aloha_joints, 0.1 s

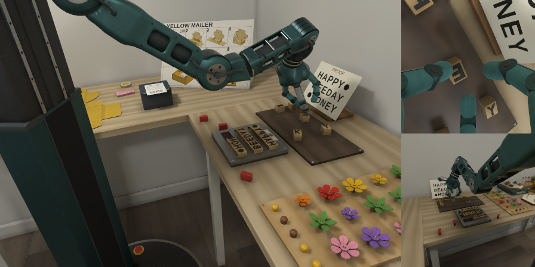R joints -26 45 65 30 -105 63, 587 295 918, 40 10 -91, 77 -58 27, 38, tips 0 -27 153, 24 14 153, -24 14 152. Torso joints 678. Base. Camera 434 -594 1317, -19 85 -49, 98 17 -9
[-0.457, 0.779, 1.131, 0.529, -1.835, 1.108, 0.26, 0.000, -0.027, 0.153, 0.024, 0.014, 0.153, -0.024, 0.014, 0.152, 0.678, 0.000, 0.000, 0.000]

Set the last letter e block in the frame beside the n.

[-0.441, 0.737, 1.187, 0.581, -1.764, 1.232, 0.26, 0.000, -0.027, 0.152, 0.023, 0.013, 0.153, -0.023, 0.014, 0.152, 0.678, 0.000, 0.000, 0.000]
